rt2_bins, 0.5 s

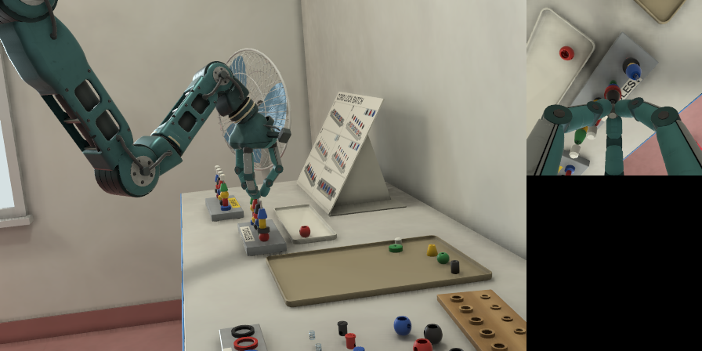R 472 221 895, -1 2 -100, -100 1 1, 6, tips 0 -12 151, 8 5 151, -11 6 151. Base. Camera 182 -1030 1163, 23 96 -18, 96 -25 -9

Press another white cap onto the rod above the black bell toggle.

0 128 129 119 128 128 128 231 127 129 127 128 128 128 128 128 128 128 128 128
